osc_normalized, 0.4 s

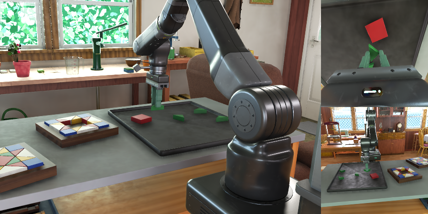R 686 -69 940, 1 2 -100, 100 -3 1, 28. Base. Camera -445 548 1278, 84 -47 -26, -48 -87 2

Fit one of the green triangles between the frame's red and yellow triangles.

[0.041, 0.522, 0.046, 0.045, -0.045, 0.353, 0.59, 0.000, 0.000, 0.000]
